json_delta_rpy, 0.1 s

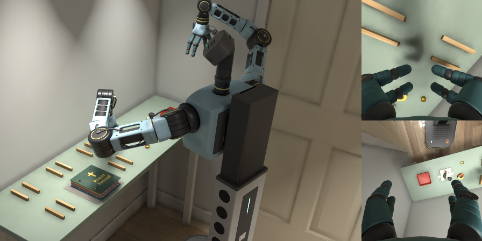R 406 -269 415, 0 0 -100, 0 100 0, 112, tips 19 -66 131, 19 66 131, -19 66 131, -19 -66 131. L 487 227 63, 2 -4 -100, 80 59 -1, 31, tips 19 23 109, 19 -24 109, -19 -24 109, -19 24 109. Base. Camera -856 1266 1104, 58 -66 -48, -72 -69 8

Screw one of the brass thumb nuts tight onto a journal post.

{"left": {"position": {"x": 13.9, "y": -11.3, "z": -1.3}, "rotation": {"roll": -0.3, "pitch": -0.2, "yaw": 12.1}, "grip": 0.24, "thumb": {"thumb_x": 0.0, "thumb_y": 1.4, "thumb_z": 0.8}, "index": {"index_x": 0.0, "index_y": -1.6, "index_z": 1.6}, "ring": {"ring_x": 0.0, "ring_y": 1.6, "ring_z": 1.6}}}
